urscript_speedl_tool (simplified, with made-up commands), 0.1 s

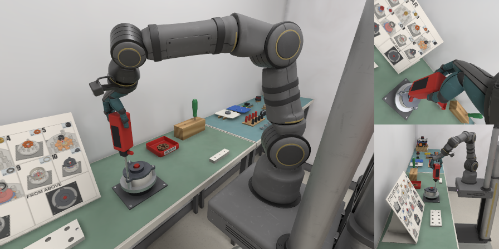R -189 181 441, 5 100 6, -74 -1 68, 36, tips 6 13 104, 20 59 105, 4 64 105. Base. Camera 453, -1 39 92, 100 1 0

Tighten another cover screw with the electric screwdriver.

speedl(in_tool([-0.003, 0.001, -0.046, -0.06, -0.02, -0.49]), a=5)
rq_move(188)
set_thumb([-0.005, -0.041, 0.032])
set_index([-0.003, 0.023, 0.011])
set_middle([-0.003, 0.020, 0.009])
set_base([0.000, 0.000, 0.00])
